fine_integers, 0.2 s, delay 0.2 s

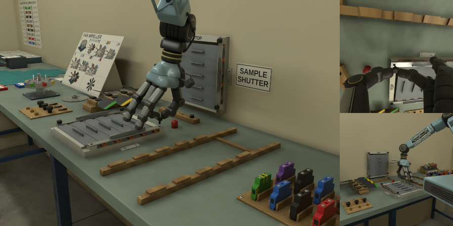R 658 91 914, -16 12 -98, -97 -20 13, 8, tips 0 -19 158, 30 95 177, 0 12 160, -30 95 176. Camera 214 -790 1225, 46 84 -29, 88 -48 0
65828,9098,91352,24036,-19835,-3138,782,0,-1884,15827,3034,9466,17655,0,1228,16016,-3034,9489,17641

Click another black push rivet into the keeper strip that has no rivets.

65908,9214,90709,24036,-19835,-3136,0,0,-1276,15500,3034,9426,17672,0,358,15521,-3034,9450,17659
